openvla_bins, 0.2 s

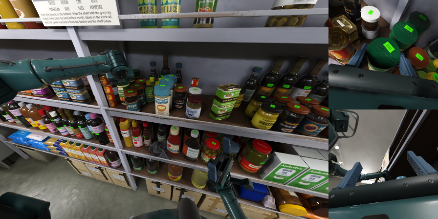R 183 144 360, -28 -83 -49, 67 -53 52, 105. L -228 -157 586, -30 4 95, 93 -22 30, 66. Base. Head 10 35. Camera 1439, 0 -82 -57

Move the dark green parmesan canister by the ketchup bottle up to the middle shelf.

128 128 128 128 128 128 244 128 130 130 128 129 128 131 128 128 128 128 128
